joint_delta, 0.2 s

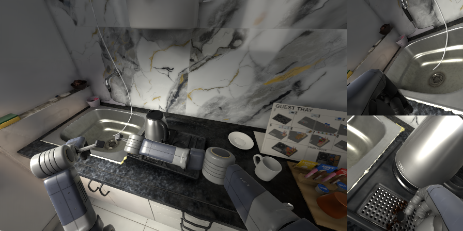R joints -19 68 -75 57 31 -84 96, 521 170 892, -5 16 -99, 95 -30 -9, 18, tips 18 24 109, 17 71 112, 6 44 74, -10 40 66, -22 40 59. L joints 17 19 13 124 -5 -92 -2, 442 396 1006, 21 13 -97, -83 -50 -25, 0, tips 21 -44 80, 17 -48 125, 6 -44 74, -10 -40 66, -22 -39 60. Torso joints 597. Base. Camera 120 4 1472, 80 2 -61, 3 -100 0

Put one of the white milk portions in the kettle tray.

R500500500500500500500539t499471515i498530513m500500499r500500500l500500500 Lt501500500i500500500m500500500r500500500l500500500 B500500500
